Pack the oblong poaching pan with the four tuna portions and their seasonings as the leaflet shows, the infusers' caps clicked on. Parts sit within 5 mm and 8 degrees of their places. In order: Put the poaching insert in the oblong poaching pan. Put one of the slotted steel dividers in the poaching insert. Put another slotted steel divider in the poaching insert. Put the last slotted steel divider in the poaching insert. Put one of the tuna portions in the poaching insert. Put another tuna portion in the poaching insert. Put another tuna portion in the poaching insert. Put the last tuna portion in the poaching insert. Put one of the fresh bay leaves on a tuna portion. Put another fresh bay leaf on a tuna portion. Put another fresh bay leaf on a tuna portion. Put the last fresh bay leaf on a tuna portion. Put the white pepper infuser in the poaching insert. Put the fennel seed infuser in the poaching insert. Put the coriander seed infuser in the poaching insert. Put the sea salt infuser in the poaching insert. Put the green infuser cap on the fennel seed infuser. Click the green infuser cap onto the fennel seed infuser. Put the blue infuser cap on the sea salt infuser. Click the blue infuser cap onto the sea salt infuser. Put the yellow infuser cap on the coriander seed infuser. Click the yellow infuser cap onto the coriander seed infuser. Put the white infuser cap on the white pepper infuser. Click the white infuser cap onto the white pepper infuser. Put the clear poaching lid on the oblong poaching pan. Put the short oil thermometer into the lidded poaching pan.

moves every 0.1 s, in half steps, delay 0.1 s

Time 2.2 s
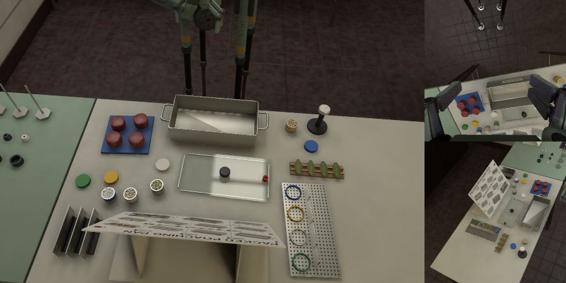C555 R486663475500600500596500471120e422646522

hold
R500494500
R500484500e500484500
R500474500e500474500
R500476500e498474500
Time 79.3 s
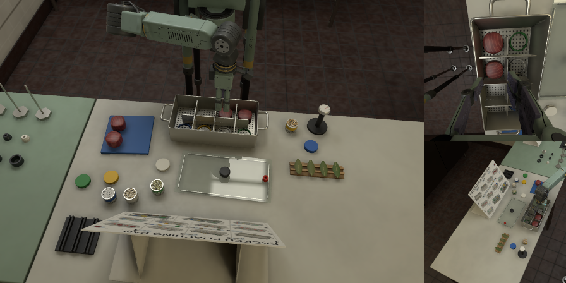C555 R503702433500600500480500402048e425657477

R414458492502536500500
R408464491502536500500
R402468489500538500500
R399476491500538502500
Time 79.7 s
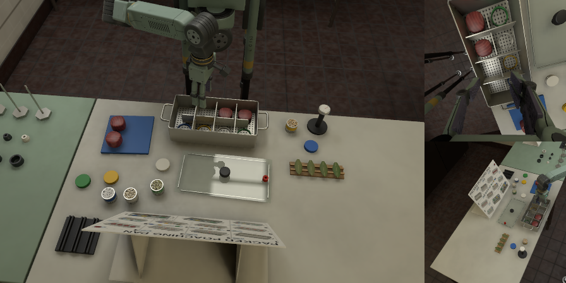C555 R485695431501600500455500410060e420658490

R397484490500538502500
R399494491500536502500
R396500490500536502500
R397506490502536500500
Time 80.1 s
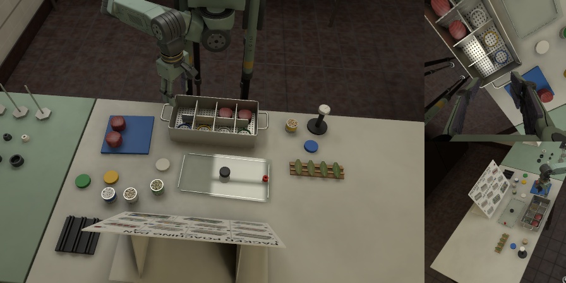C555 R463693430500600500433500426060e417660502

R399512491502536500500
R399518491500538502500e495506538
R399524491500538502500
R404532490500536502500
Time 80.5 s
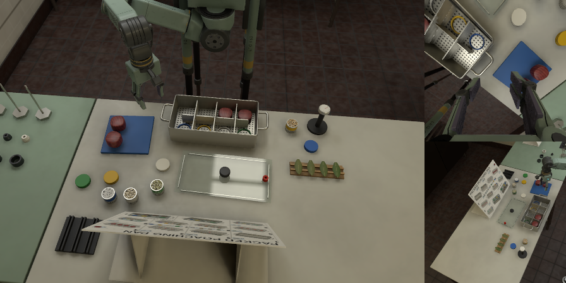C555 R443696428501600500416501446060e416662510

R404540490500536502500
R412544490500536502500
R420546492500534502500
R432544492500530502500
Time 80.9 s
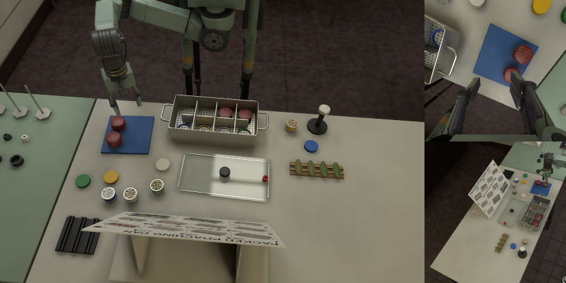C555 R424705426501600501405501469060e414666513

R448538494498524501500
R464530496498518501500
R480522497500512502500
R492514498
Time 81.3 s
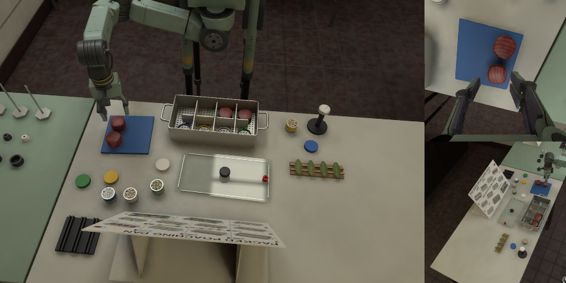C555 R416711425500600500402500483060e414669514

R498506500500502500500
hold
hold
hold
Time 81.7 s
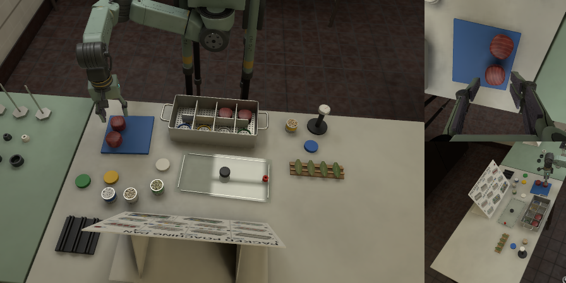C555 R415712425500600500401500484060e413670514

hold
R502510499500504500500
R502522499500508500500
R502530499500508500500
R500528500
R500520500
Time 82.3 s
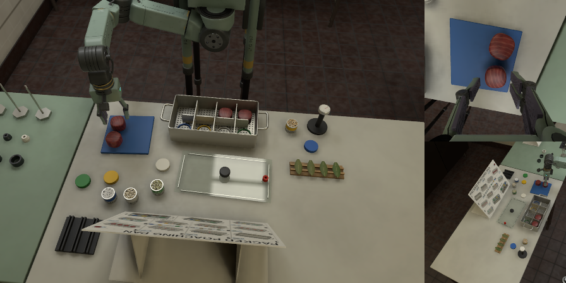C555 R416716425500600500401500488060e413672514

R498514500
hold
hold
hold
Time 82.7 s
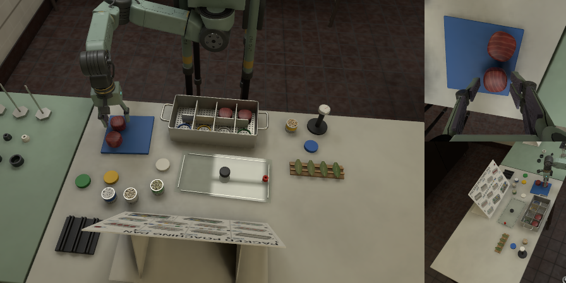C555 R416719425500600500401500488060e413673514

R502500500500500500483
hold
R500500500
hold
hold
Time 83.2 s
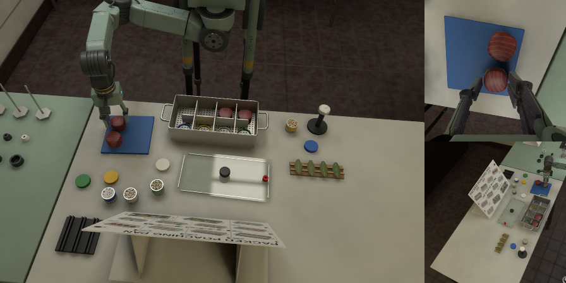C555 R416719425500600500401500488046e413672514

hold
hold
hold
R500482500
R502464500
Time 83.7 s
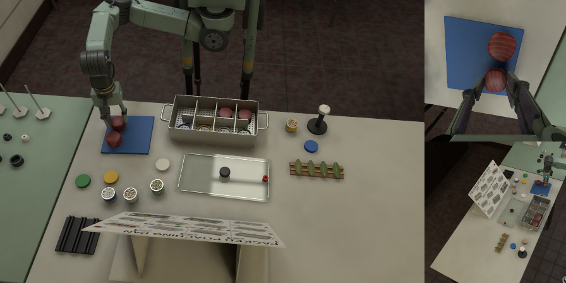C555 R416718425500600500401500488044e413672514

R512450501500490500500
R526448504500478500500
R546444507500468500500
R559444510500464500500
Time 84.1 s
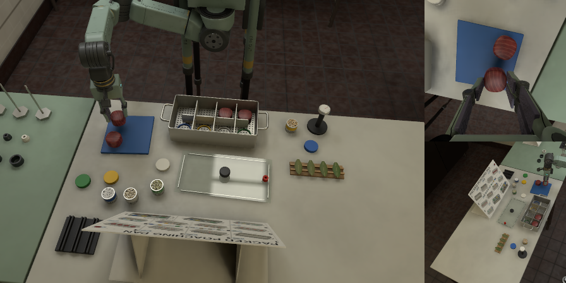C555 R418710425500600500402500481044e414669514

R570446510500462500500
R571450511500460500500
R576456509500460500500
R578462510502462500500
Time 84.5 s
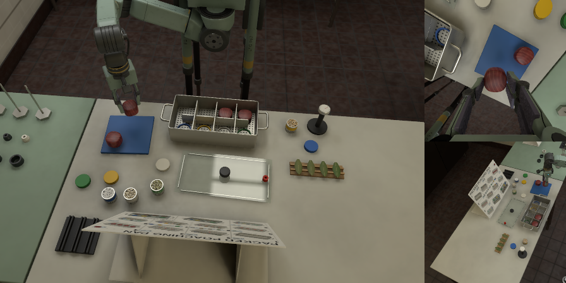C555 R433698428500600500412500452044e416663512

R582470511502462499500
R588474512500460498500
R588482512500460498500
R588488512500462500500
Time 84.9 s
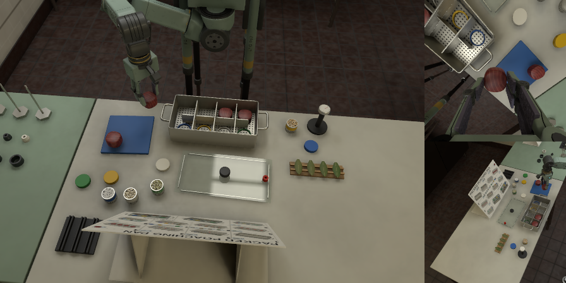C555 R451692430500600500429500430044e417661507

R589496513500460500500
R589502513500460498500
R586512512500462498500
R584520511500462498500
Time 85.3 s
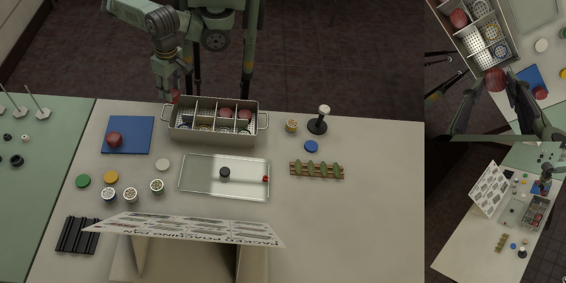C555 R469691433499600500451499413044e418660499

R584530511500460498500
R578534510500462498500
R566536509500466498500
R548532507500472500500
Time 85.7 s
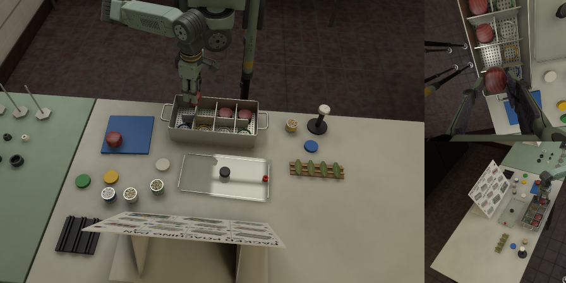C555 R485697435500600500476500403044e419662489

R530526505500480500500
R516520502500488500500
R506510499500494498500
hold
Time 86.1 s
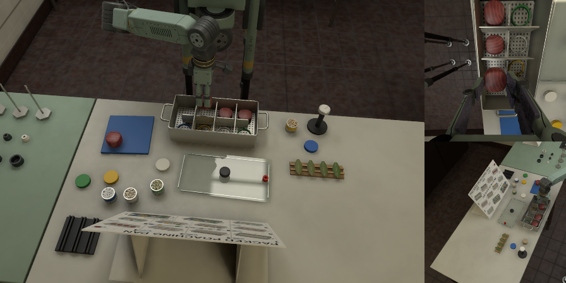C555 R491702436499600500489500401044e419664485

hold
hold
hold
R502506500
R502512500
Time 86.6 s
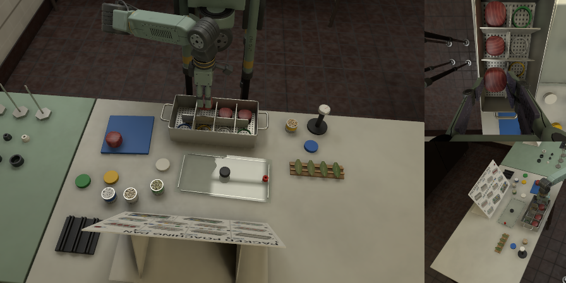C555 R491703435500600500490500401044e419664485

R502524500
R500534500e497508503
R500538500
R500536500
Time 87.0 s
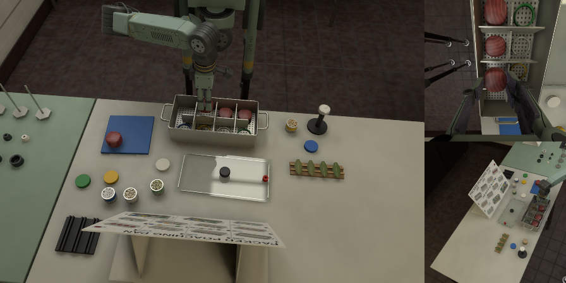C555 R491708435500600500489500401044e418666486

R500528500
R500516500
R500506500
hold
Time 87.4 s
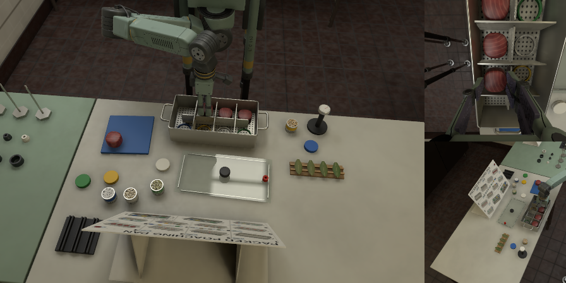C555 R491713435500600500490500401044e418668485

hold
hold
R500500500500500500503
hold
R500490500
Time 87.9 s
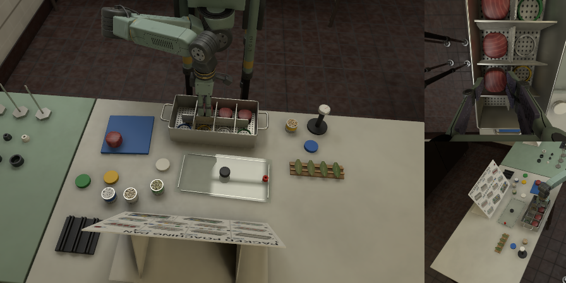C555 R491713435500600500490500401047e418668485

R500472500
R496458499500506500500
R490454498500514500500
R477458493500524500500
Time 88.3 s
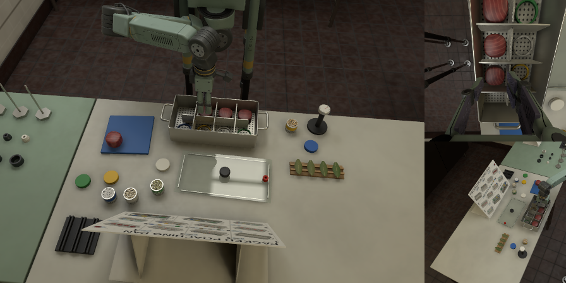C555 R491707435500600500487500401047e419665487

R462460487500532500500
R449462482502538500513
R443466481502538500500
R441470478500538500500
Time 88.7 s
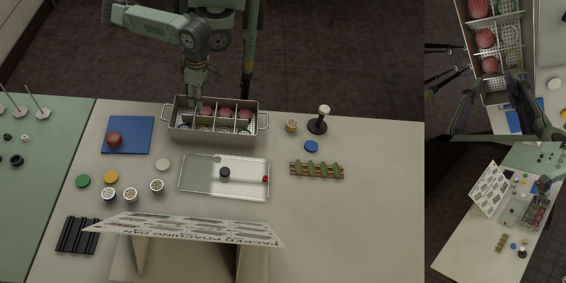C555 R483699433500600500464500407049e419661493

R438474477500540502500
R437478479500540502500
R435482479500538502500
R436486477500538500500
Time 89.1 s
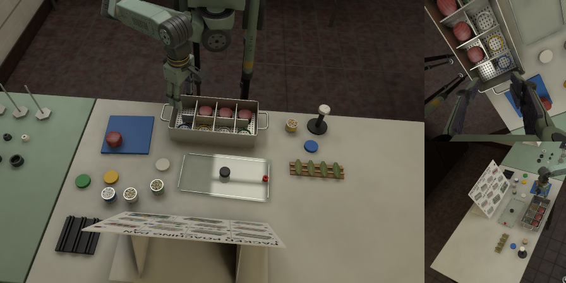C555 R470694428500600500440500420060e419658498

R434492476500540500500
R434498476500538502500
R434500476500538502500
R434504476500538502500e495508505
